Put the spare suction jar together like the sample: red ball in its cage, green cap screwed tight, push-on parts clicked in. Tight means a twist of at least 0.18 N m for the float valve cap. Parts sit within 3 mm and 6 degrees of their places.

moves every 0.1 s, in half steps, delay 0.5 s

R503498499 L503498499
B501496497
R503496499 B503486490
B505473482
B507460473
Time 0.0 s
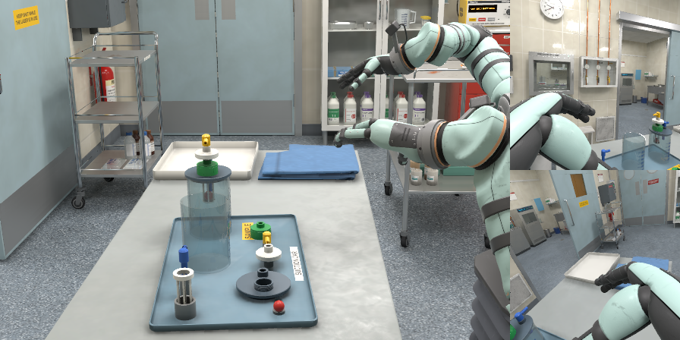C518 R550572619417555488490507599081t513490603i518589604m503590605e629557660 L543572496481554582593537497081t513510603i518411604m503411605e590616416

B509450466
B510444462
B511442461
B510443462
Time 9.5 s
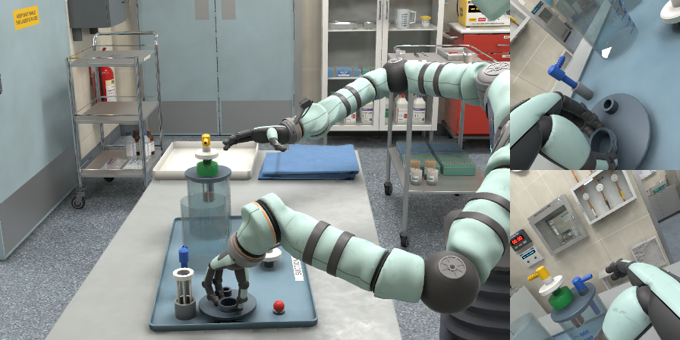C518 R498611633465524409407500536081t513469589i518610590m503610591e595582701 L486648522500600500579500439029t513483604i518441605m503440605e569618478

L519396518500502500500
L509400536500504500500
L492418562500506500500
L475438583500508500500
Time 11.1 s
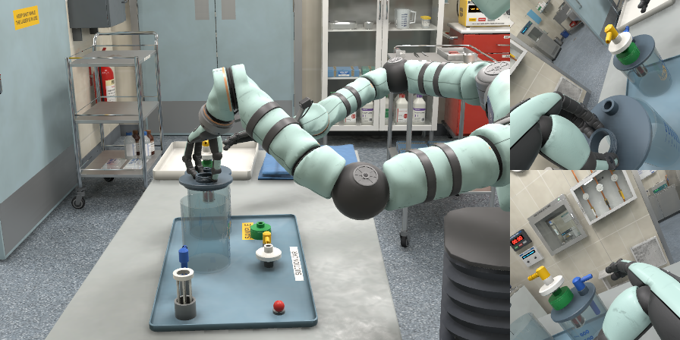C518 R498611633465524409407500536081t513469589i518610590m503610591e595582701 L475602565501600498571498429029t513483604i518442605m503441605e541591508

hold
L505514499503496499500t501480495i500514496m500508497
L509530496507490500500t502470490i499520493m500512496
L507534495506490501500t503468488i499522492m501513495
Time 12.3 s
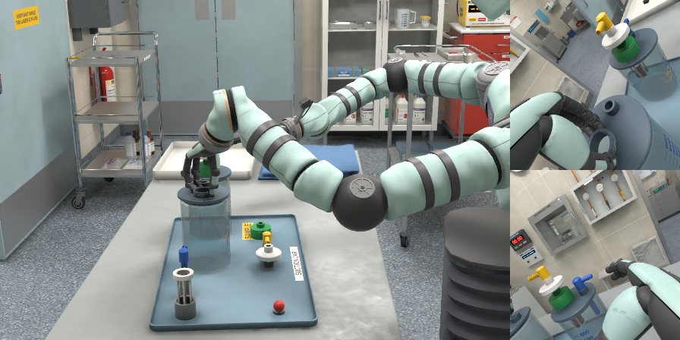C518 R498611633465524409407500536081t513469589i518610590m503610591e595582701 L474613569500600502574502432027t512483604i519444605m504441605e542598509

L503528499
L501528498t505467487
hold
hold
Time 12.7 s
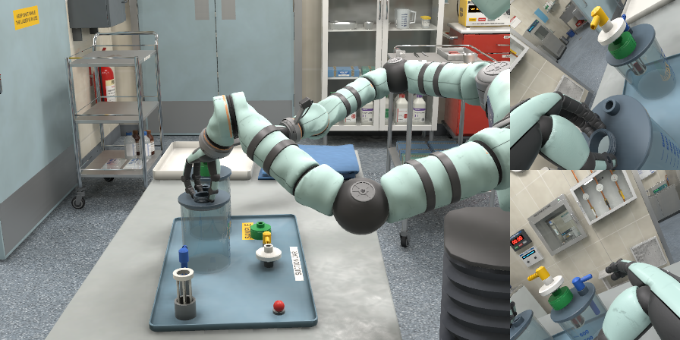C518 R498611633465524409407500536081t513469589i518610590m503610591e595582701 L474615569500600501574501432027t511482604i520444605m504441605e542599509

hold
L501518498
L501508498
L501498498
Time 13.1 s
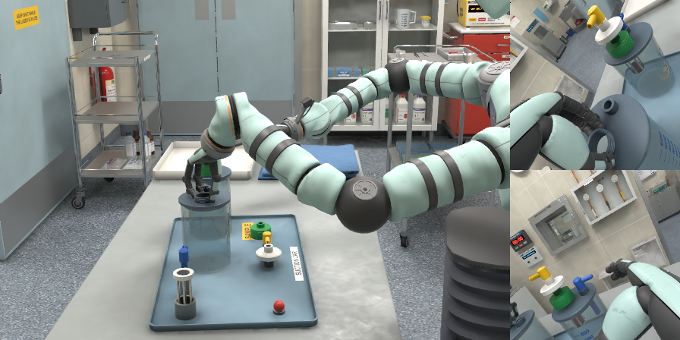C518 R498610633465524409407500536081t513469589i518610590m503610591e595582701 L474615570499600501574501432027t511482604i520444605m503440605e542599510

L503490499
L504488498
hold
L505492499
hold
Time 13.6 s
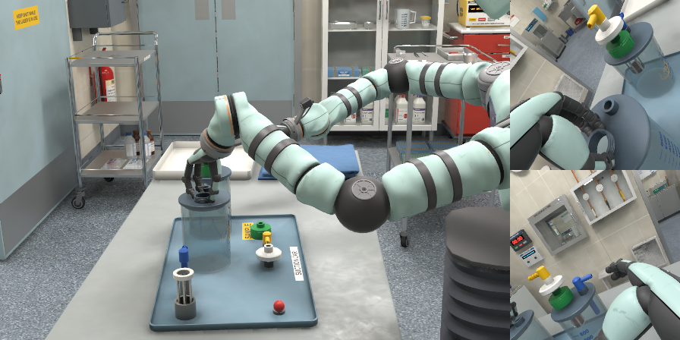C518 R498611633465524409407500536081t513469589i518610590m503610591e595582701 L474615570500600500574500432027t511482604i520445605m503441605e542599510

hold
hold
L502498501t503475492i497515495m500510497
L502500501t501491498i499505498m500504499
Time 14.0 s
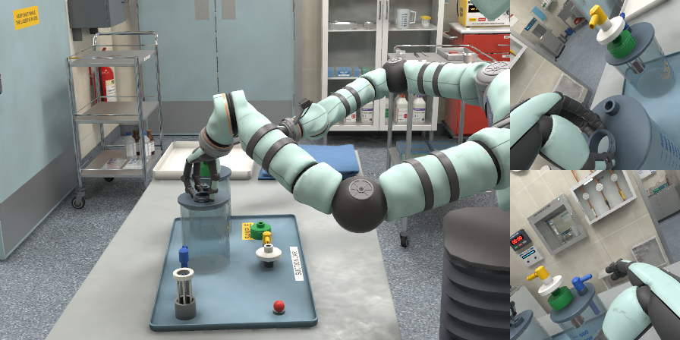C518 R497611633465524409407500536081t513469589i518610590m503610591e595582701 L474615570500600500574500432027t511482604i520444605m503441605e542599509

L504500500t500501500i500499500m500499500
L504500500i501499500
Lt501501500i501498500m500498500
L502496501t501501500i501498500m500497500
L503478499t501505500i500494500m500494500
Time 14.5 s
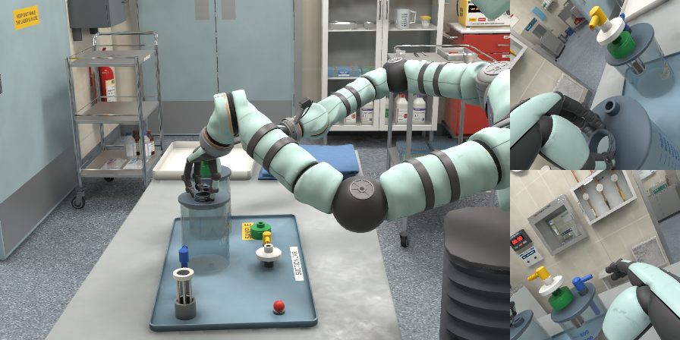C518 R497611633465524409407500536081t513469589i518610590m503610591e595582701 L474615570500600500574500432027t511482604i520444605m503441605e542599509

L503462495500500504500t502510500i499489500m500489500
L501472470505500524500t502512500i498485500m500487500e514518469
L499492442507502543500t501508500m500491500e535552435
L498510420508504551500m501496500
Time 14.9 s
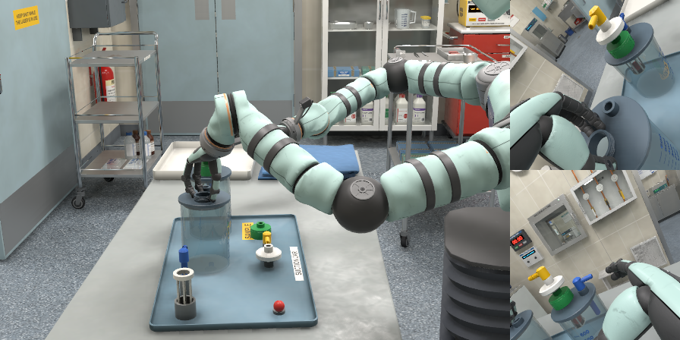C518 R498611633465524409407500536081t513469589i518610590m503610591e595582701 L474615569500600500574500432032t510485604i520442605m503439605e542599509

L496520407507504548500t500501500i499498500
L491524404501502531500t500499500
L488526405491500511500
L486526409478496494500
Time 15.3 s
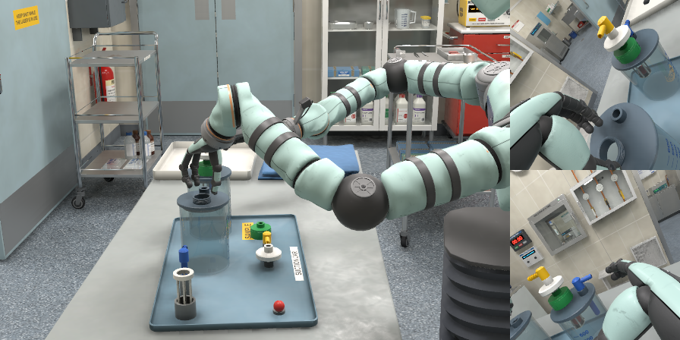C518 R498611633465524409407500536081t513469589i518610590m503610591e595582701 L473610566488599502573510432054t512495604i519429605m503427605e545602502

L486526413469492482500
L486532425466490478500
L490540441468490479500
L497542466480494486500
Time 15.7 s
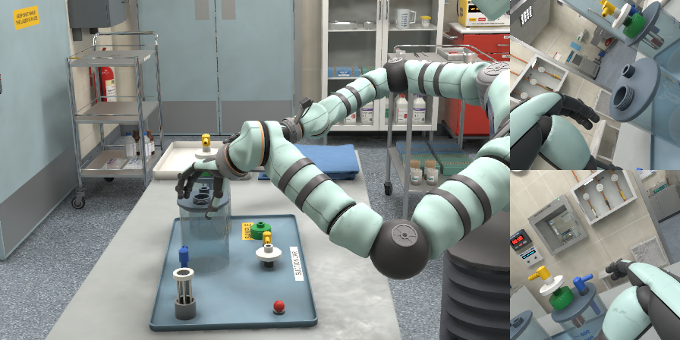C518 R498611633465524409407500536081t513469589i518610590m503610591e595582701 L471614548461592505565532431059t512497604i518426605m504425605e555610489

L500536488
L503520499498500499500
hold
hold
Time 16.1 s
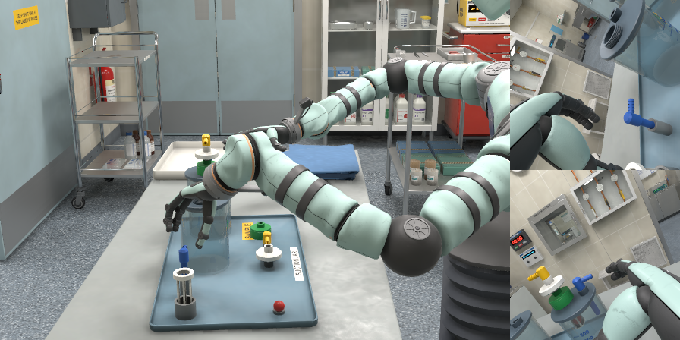C518 R497611633465524409407500536081t513469589i518610590m503610591e595582701 L468621529471595485571511430058t512496604i518426605m504425605e556605484

hold
L502496501
L501498498t500496500i500503500m500503500
L500508496t500490500i500508500m500508500
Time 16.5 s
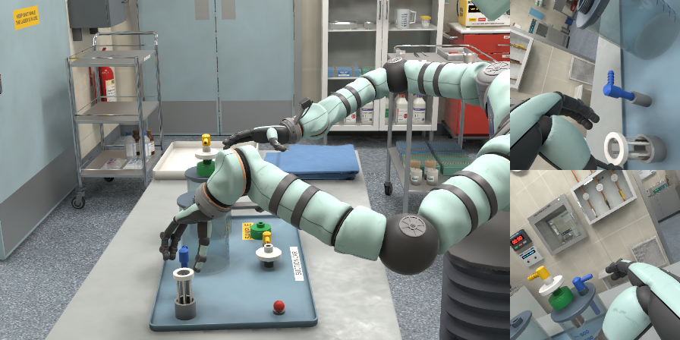C518 R497611633465524409407500536081t513469589i518610590m503610591e595582701 L468629524478595477573500431058t512496604i518426605m504425605e556606485

L500518493500498500500t500487500i500512500m500512500
L499518495t500488500i500512500m500512500
L501514498t500489500i500512500m500512500
L503508499t500501500i500501500m500501500
Lt501496499i500502499m500500499
L502502501t502489498i500504499m500500499
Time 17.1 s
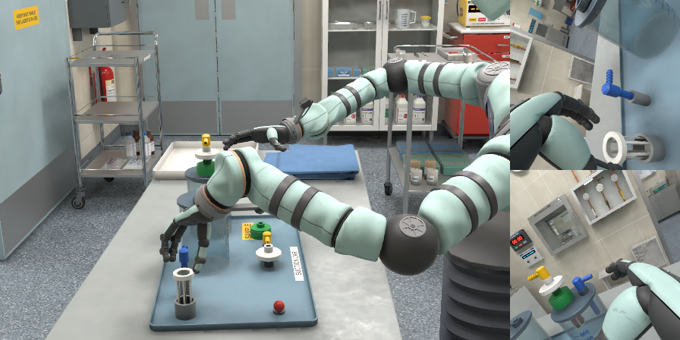C518 R498611633465524409407500536081t513469589i518610590m503610591e595582701 L467631523478595476573500431048t512490604i518430605m504430605e556607485

Lt502487498i499507499m500503499
Li499507499
Lt502488498i499510498m500506499
hold
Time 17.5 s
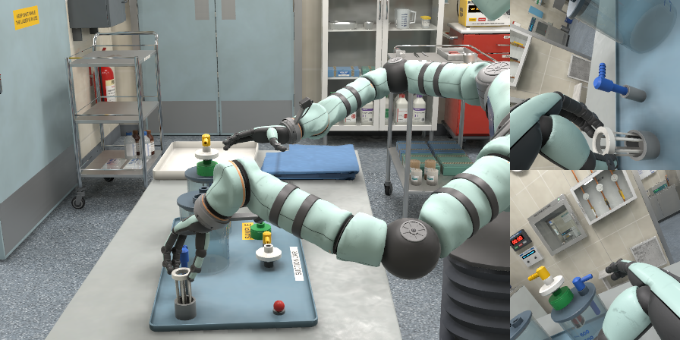C518 R498611633465524409407500536081t513469589i518610590m503610591e595582701 L467634522478595476573500432033t512484605i518439606m504439606e557608485

L502494501t501487497
L503474499
L503450499
L502422504
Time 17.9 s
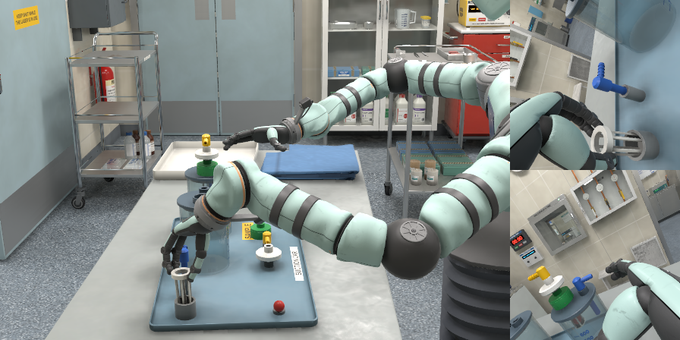C518 R498611633465524409407500536081t513469589i518610590m503610591e595582701 L467634523478595476573500432030t512482604i518439605m504438605e557608486

L504404509
L509404533500504500500
L512414555500508500500
L512428574500510500500e468474544
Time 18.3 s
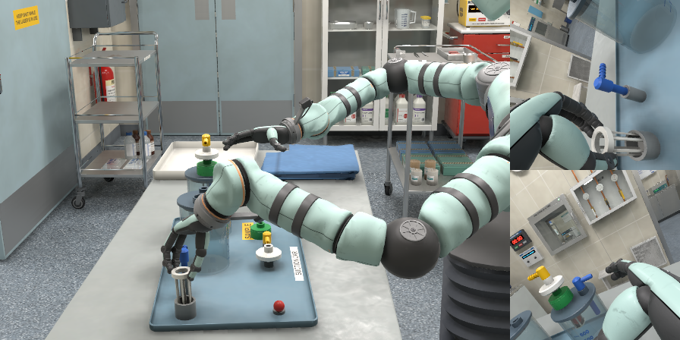C518 R497611633465524409407500536081t513469589i518610590m503610591e595582701 L467631522478595476573500432030t512482604i517440605m504440605e556605485

L514438584500512500500e465478552
L515440590500512500500
L516442588500512500500
L518442589500512500500
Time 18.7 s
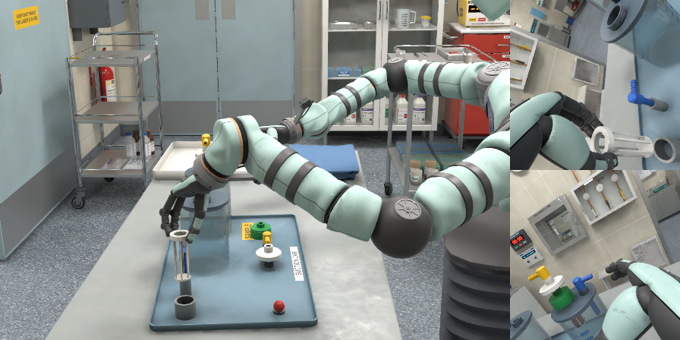C518 R498611633465524409407500536081t513469589i518610590m503610591e595582701 L468612527478595477572500430030t512482604i517440605m504440605e551596488

L516444588500512500500
L515454585502512501500
L515470578502510501500
L510502547500506500500
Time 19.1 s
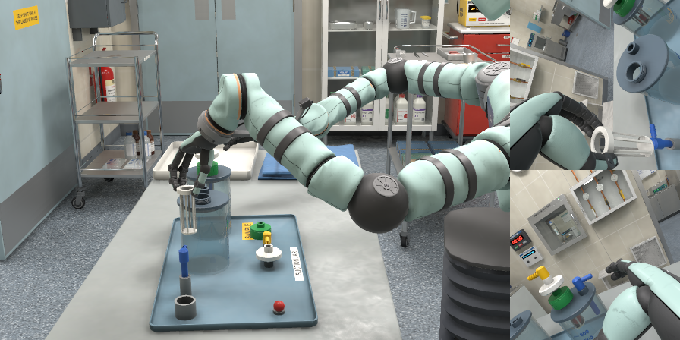C518 R497611633465524409407500536081t513469589i518610590m503610591e595582701 L470599546476595478566499425030t512482604i517440605m504440605e544590499

L504526516
L502522501
hold
hold
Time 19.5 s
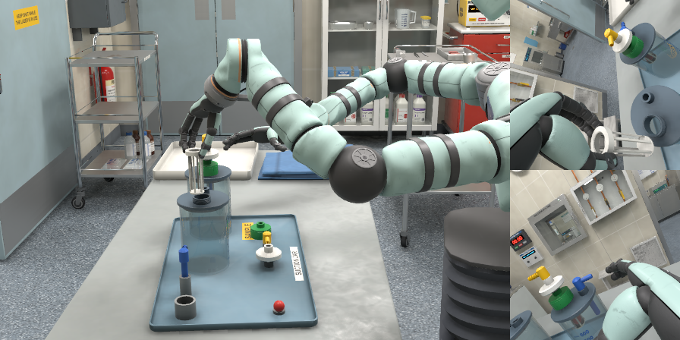C518 R498611633465524409407500536081t513469589i518610590m503610591e595582701 L472588565474595481559500419030t512482604i517440605m504440605e539584511

hold
hold
hold
L506502490505500503500
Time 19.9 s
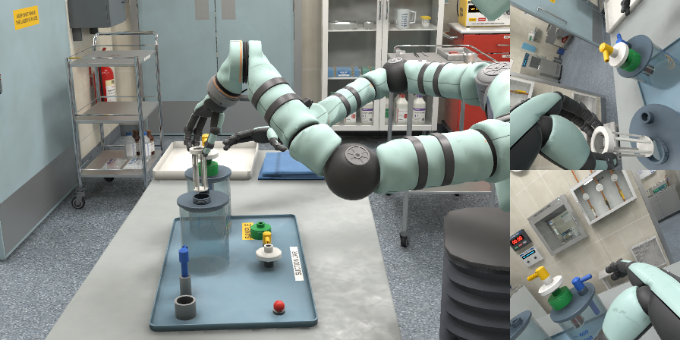C518 R497611633465524409407500536081t513469589i518610590m503610591e595582701 L473592570474595481557499418030t512482604i517440605m504440605e539586512

L509506484509502505500
L507504488
L504500493502500501500
hold
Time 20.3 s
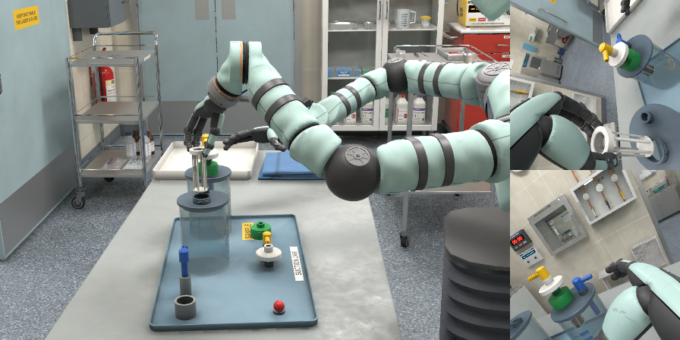C518 R498611633465524409407500536081t513469589i518610590m503610591e595582701 L473592570474595481557499418030t512482604i517440605m504440605e539586512

hold
L502496501498500499500
L503498499t500487497i500508498m500504499
L504504500
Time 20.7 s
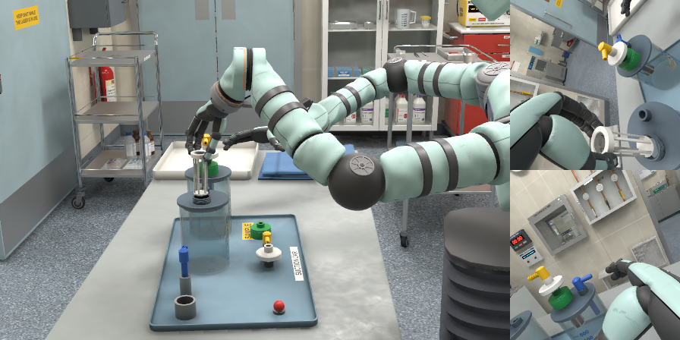C518 R498611633465524409407500536081t513469589i518610590m503610591e595582702 L473593568471595485556504418030t512482604i517440605m504440605e540589508

L504510500
L503522499
L503534499
L503542499
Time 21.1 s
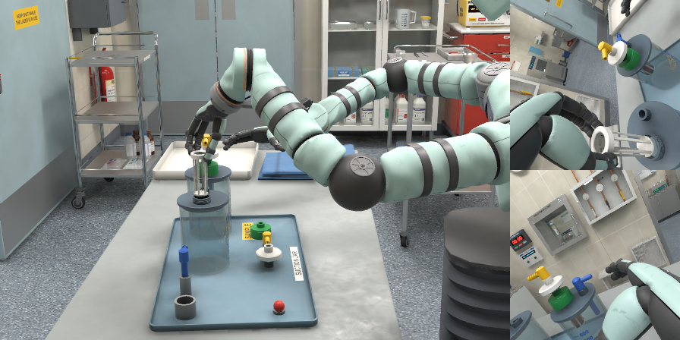C518 R498611633465524409407500536081t513469589i518610590m503610591e595582701 L473593567472595484557503418030t512482604i517440605m504440605e540589508

L503546499
L504548498
L502544497
L503534499
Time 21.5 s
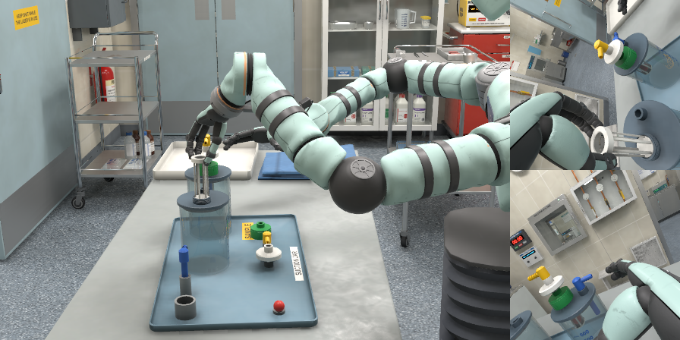C518 R498611633465524409407500536081t513469589i518610590m503610591e595582701 L474598567472595484557503418030t511482604i518440605m503439605e541592507

L503522499
L503508499
L503500499
hold
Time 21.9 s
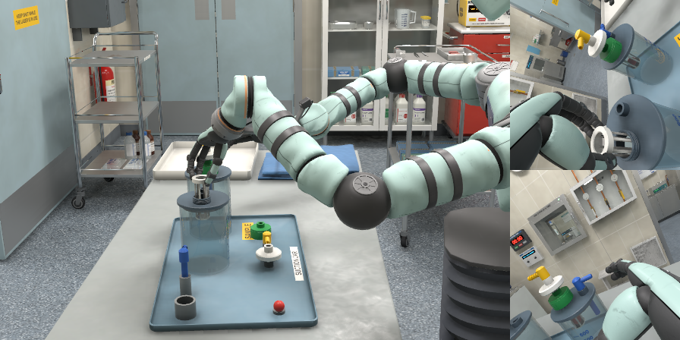C518 R498611633465524409407500536081t513469589i518610590m503610591e595582701 L474607567472595484557503418030t511482604i518440605m503439605e542597506

hold
Lt501493499i500504499m500502499
L503494499t500501500i500501500m500501500
Li500499500m500499500
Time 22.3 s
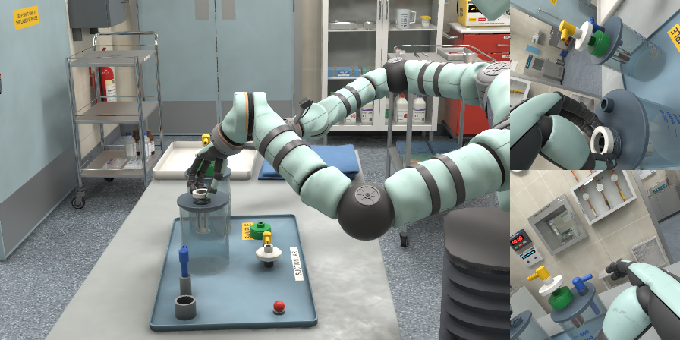C518 R498611633465524409407500536081t513469589i518610590m503610591e595582701 L474613567472595484557503418030t511482604i518440605m503439605e544600505

Lt500502500i500498500m500498500
Lt500502500i500498500m500497500
Lt500502500i500497500m500497500
Lt501504500i500495500m500495500
L503494499t501504500
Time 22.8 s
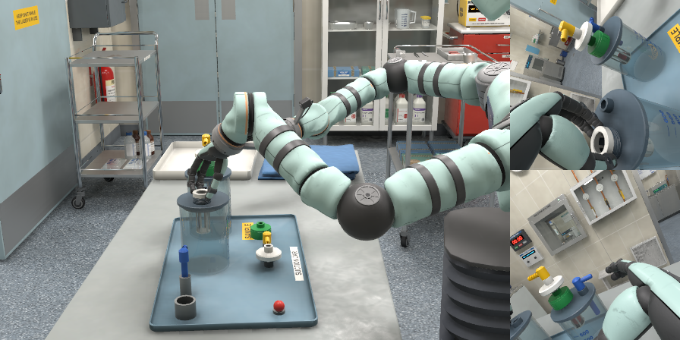C518 R498611633465524409407500536081t513469589i518610590m503610591e595582701 L474613567472595484557503418032t511483604i518439605m503439605e543600505

R503496499 L503476499
L505460496e495488509
L519460479508504507500
L536474458516508512500
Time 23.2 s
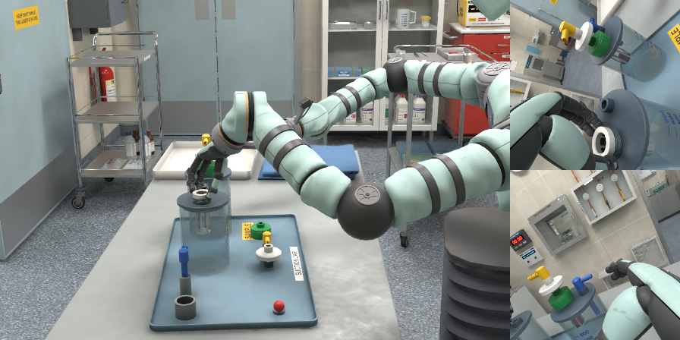C518 R498611633465524409407500536081t513469589i518610590m503610591e595582701 L474613567472595484557503418037t511485604i518436605m503436605e543600505

L549502436522512513500t501500500
L559524423524512514500
L562534420516510512500
L563536423507506508500
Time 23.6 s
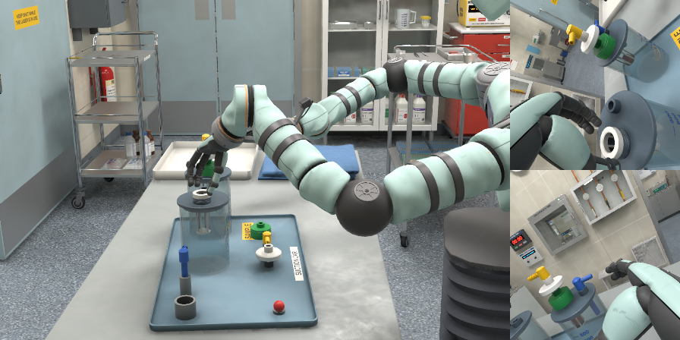C518 R498611633465524409407500536081t513469589i518610590m503610591e595582701 L474609567472595484557503418044t512489604i518433605m503432605e543598506

L561538427498502503500e578526434
L560536428489498498500e571512442
L560536428480494495500
L559540430473492494500
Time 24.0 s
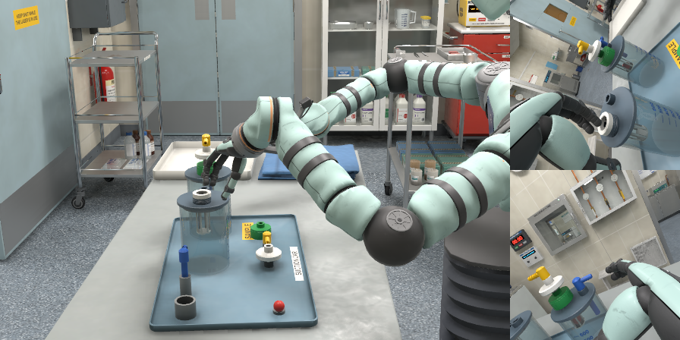C518 R498611633465524409407500536081t513469589i518610590m503610591e595582702 L483608555462592501549521416044t513489604i518433605m503432605e554606488

L555550437472490493500
L546564448474490492500
L529578466482494494500e533524496
L513582485490496497500e527548509
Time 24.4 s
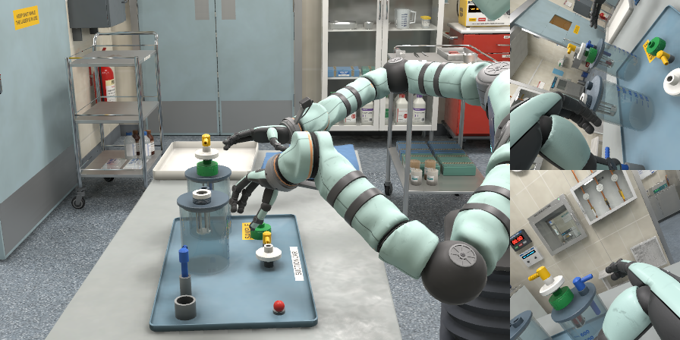C518 R498611633465524409407500536081t513469589i518610590m503610591e595582701 L496617539458591501547523415044t513489604i518433605m503432605e572612472

L507568495e521546512
L504546500
L503522502
L502504501
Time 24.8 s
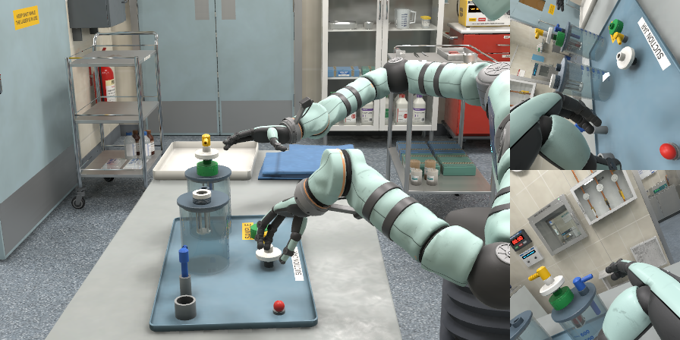C518 R498610633465524409407500536081t513469589i518610590m503610591e595582701 L509631524463591480553503416044t513489604i518433605m503432605e586611463

hold
hold
L501510503t500497500i500503500m500503500
L498522503t500491500i500508500m500509500
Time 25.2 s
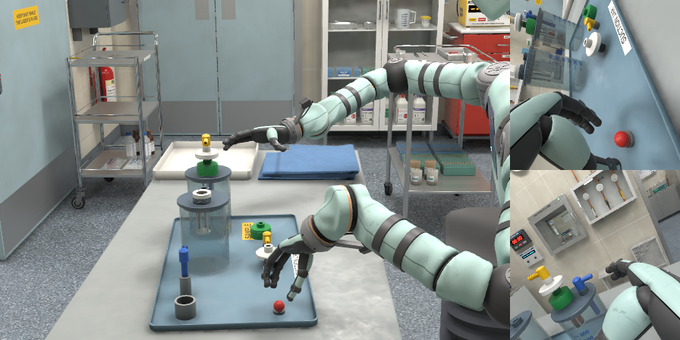C518 R497611633465524409407500536081t513469589i518610590m503610591e595582701 L510644522464591477554500416044t513489604i518433605m503432605e590618465

L499524502t500488500i500512500m500512500
L502518501t500489500i500512500m500512500
L503510499t500491500i500505500m500505500
L503502499t500497500i500505500m500505500
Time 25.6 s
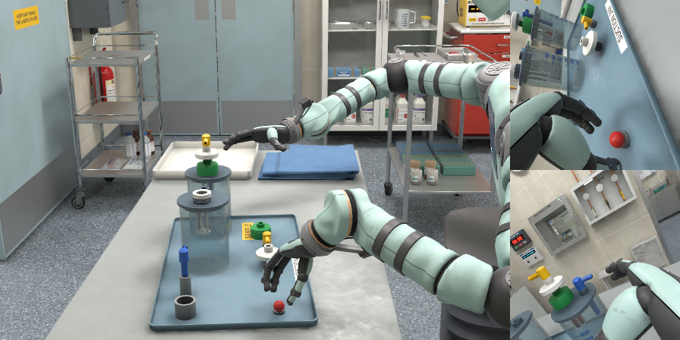C518 R498611633465524409407500536081t513469589i518610590m503610591e595582701 L509645523464591477555500416044t513489604i518433605m503432605e590618465

Lt500497500
Lt500500499i500502499m500501499
Lt500497499i499503499m500501499
hold
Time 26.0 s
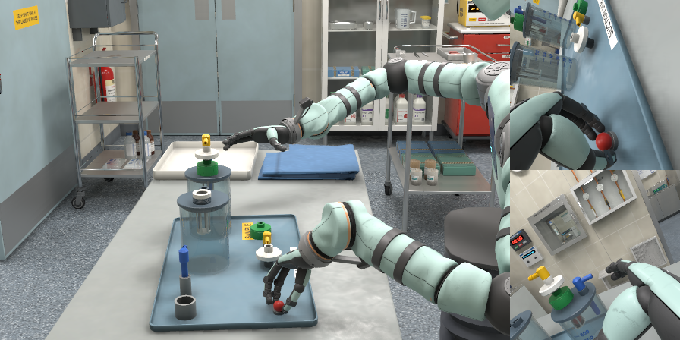C518 R498611633465524409407500536081t513469589i518610590m503610591e595582701 L509650523464591477554500416020t513477604i518445605m503445605e591621466

Lt500495499i500504499m500502500
hold
Li500504499
L502492501
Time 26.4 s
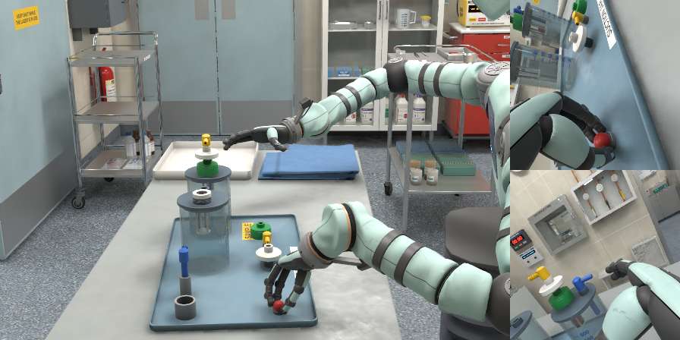C518 R498611633465524409407500536081t513469589i518610590m503610591e595582701 L509651523464591477555500416016t513476604i518446605m503447605e591622467

L502472501
L502446501
L499420506e467458493
L491402516e453450498
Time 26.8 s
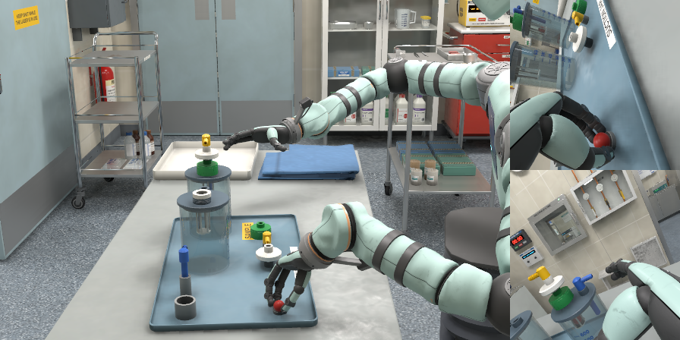C518 R498611633465524409407500536081t513469589i518610590m503610591e595582701 L509651523464591477555500416015t513475604i518447605m503448605e591622467

L473408538
L458422557
L447434568500498500500
L442442575t501495499i500504499m500502499
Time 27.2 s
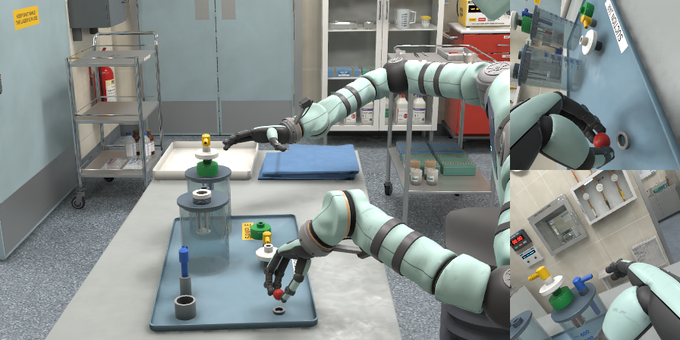C518 R498611633465524409407500536081t513469589i518610590m503610591e595582701 L509640523464591477555500416015t513475604i518447605m503448605e587615465

L442446580t501494499e413490582
L442448580502498501500e419490587
L442448580i499505499e427484590
L443448578e435478592
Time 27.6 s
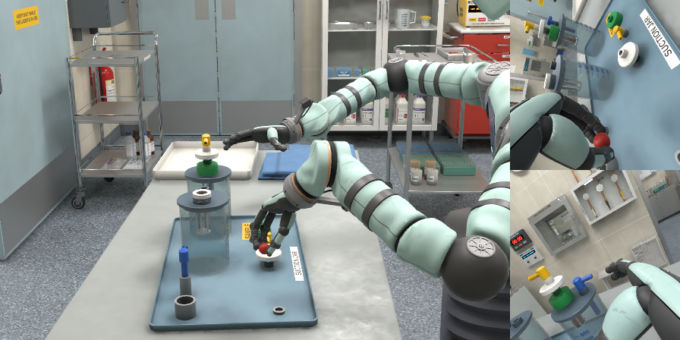C518 R497611633465524409407500536081t513469589i518610590m503610591e595582701 L500623534465591476555499417015t513475604i518447605m503448605e570606471

L444448576501498503500e446472593
L449456572e455472590
L463482552e474488566
L480508530
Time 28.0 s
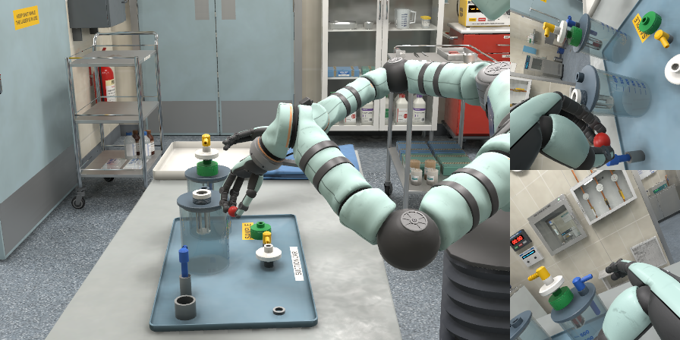C518 R498611633465524409407500536081t513469589i518610590m503610591e595582701 L488614549466591476556499417014t513475604i518447605m503448605e556603484

L493512512
Lt501496499i500503499
hold
Lt500496499
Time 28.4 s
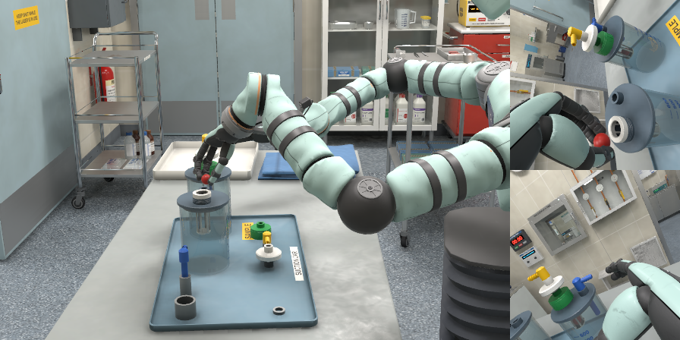C518 R498611633465524409407500536081t513469589i518610590m503610591e595582701 L475604565466591475557499418014t513475604i517447605m503448605e543597503

L502500501
L502510501
L504520500
L505514499
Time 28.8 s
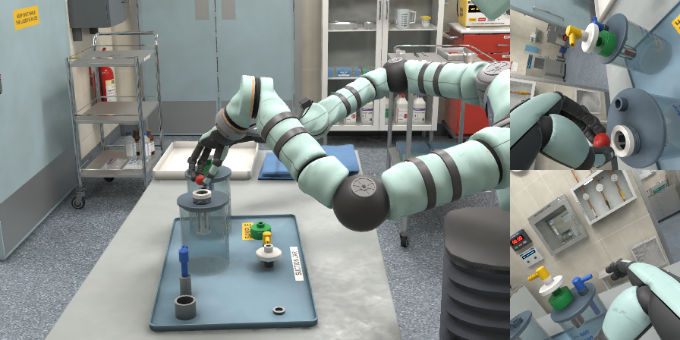C518 R498611633465524409407500536081t513469589i518610590m503610591e595582701 L473606567465591476557500418015t513475604i517447605m503448605e542597508

hold
hold
hold
Lt500498500i500502500m500501500
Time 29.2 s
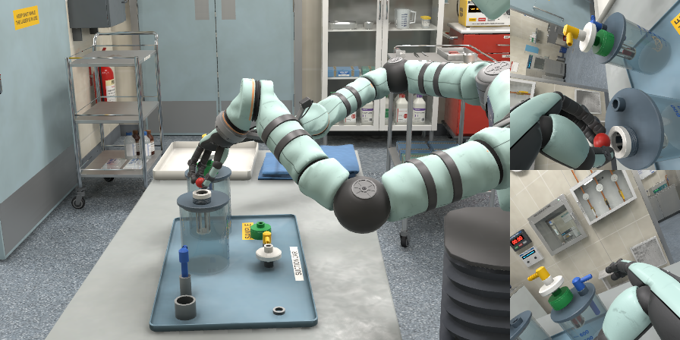C518 R498611633465524409407500536081t513469589i518610590m503610591e595582701 L473609567465591476557500418015t513475604i518447605m503448605e543599507

L502496501t501500500i500500501m500501500
Lt500501500i500499500m500499500
L503496499t500501500i500498500m500498500
Lt500502500i500497500m500497500
Lt500503500i500497500m500496500
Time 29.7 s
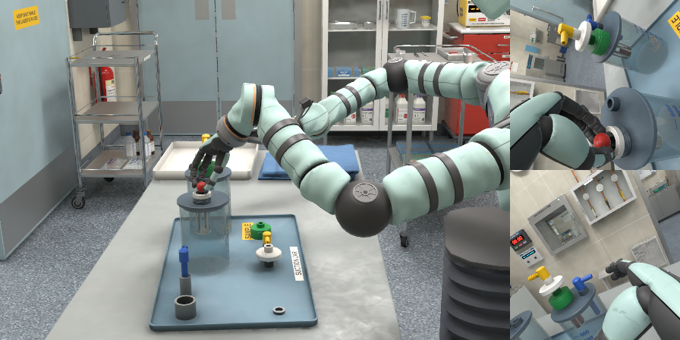C518 R498611633465524409407500536081t513469589i518610590m503610591e595582701 L473610567465591476557500418015t513475604i518447605m503448605e543600507

Lt500508500i500492500m500491500
L504494500t500513499i500487499m500486500
L511482502504500500500t500516499i500483499m500482500
L521476508513502501500t500518500i500482500m500481500
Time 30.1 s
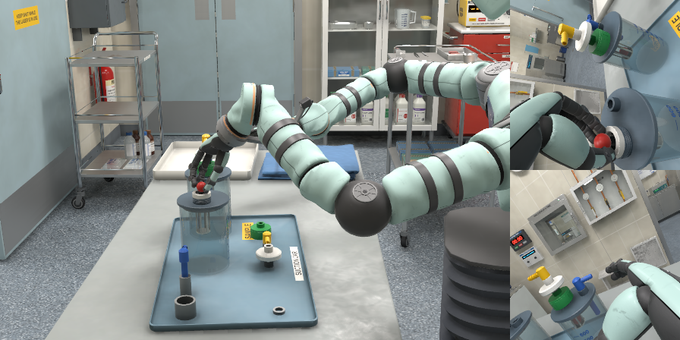C518 R498611633465524409407500536081t513469589i518610590m503610591e595582701 L473609567465591476557500418018t513477605i518446606m503447605e543600507

L545498519529506503500i500487500
L565524528542506503500t500508500
L571538537545504503500
L569544545540502502500i500499500
